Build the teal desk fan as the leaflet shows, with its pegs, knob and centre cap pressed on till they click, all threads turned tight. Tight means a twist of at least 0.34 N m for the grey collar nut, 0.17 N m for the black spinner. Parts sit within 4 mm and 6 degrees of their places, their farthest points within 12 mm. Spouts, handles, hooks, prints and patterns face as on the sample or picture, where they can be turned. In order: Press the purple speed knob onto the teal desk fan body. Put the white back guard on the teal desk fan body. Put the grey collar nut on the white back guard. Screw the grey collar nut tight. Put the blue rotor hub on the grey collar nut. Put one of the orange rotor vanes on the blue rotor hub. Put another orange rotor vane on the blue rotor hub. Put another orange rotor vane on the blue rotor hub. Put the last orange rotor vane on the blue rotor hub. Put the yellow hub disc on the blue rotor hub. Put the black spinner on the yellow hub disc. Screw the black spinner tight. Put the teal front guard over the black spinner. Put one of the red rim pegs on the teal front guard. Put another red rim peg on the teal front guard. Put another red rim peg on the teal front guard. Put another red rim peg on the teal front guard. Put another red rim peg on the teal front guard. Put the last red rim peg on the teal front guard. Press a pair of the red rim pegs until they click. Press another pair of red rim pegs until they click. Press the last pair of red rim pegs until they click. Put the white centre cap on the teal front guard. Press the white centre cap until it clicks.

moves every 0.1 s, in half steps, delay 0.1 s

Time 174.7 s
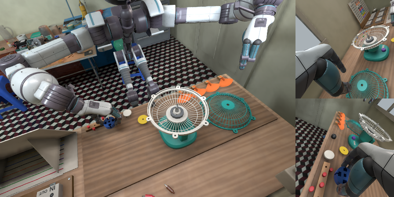C546 R434639351501600501600499508051t522521653i533592655m509592655e316589410 L586597380492599484541517589019t521469653i522414655m509446593e619598510

R583428491498502500500e560464450
R585424491e564462451
R585428493498500500500e561466454
R585426491e567464455
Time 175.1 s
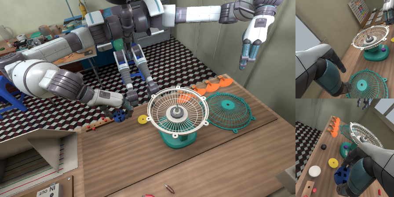C546 R451625350501600500600499507051t522521653i533592655m509592655e327582400 L586597380492599485541517589019t521469653i522414655m509446593e619597510

R583426491e569460459
R585424491498500500500t502513498i499494499
R585426493
R587432494
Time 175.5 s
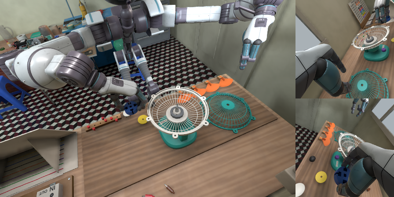C546 R468610348500600500600500508051t522521653i533592655m509592655e341574391 L586597380492599484541517589019t521469653i522414655m509446593e619597510

R592438490e582460469
R598448489498500500500e586462471
R604458489e594466472
R608478490496500500500e595474474
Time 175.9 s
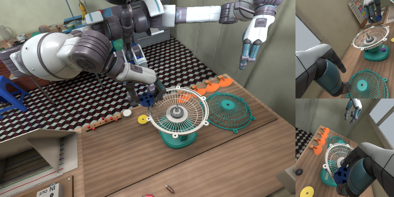C546 R487598346500600499600500508051t522521653i533592655m509592655e358567384 L586597380492599485541517589019t521469653i522414655m509446593e619597510

R610490488e597482477
R604504489e591492480
R590518490e580502483
R555530494e543508491
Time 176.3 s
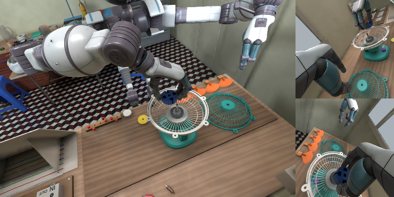C546 R508596343500600499600500508051t522521653i533592655m509592655e378563379 L586597380492599485541517589019t521469653i522414655m509446593e619597510

R521538496
R498528498498502498500
hold
hold
